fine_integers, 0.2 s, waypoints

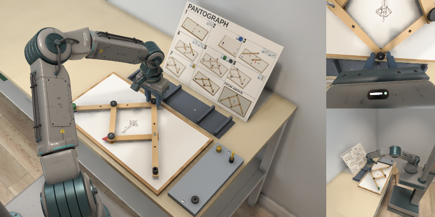R 558 179 850, 0 0 -100, -13 99 0, 33. Camera -96 -452 1853, 49 44 -76, 65 -76 -2
55830,17940,85042,-2026,31327,3,3331

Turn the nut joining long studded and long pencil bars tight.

55829,17815,85025,-3458,31203,1,3331
